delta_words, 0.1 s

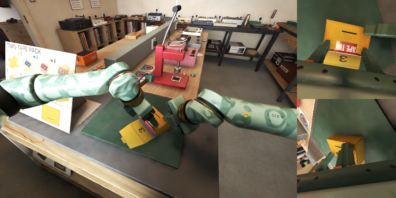R 69 360 332, -35 76 55, 48 65 -59, 0. L 1 360 338, 35 91 23, 55 0 -83, 77. Base. Camera 425, 0 63 78, 100 0 0

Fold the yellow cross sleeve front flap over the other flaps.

R down 6 away 1 tipnear 1 open 1 L left 13 up 8 near 9 tipnear 4 tipleft 5 close 18 B500500500
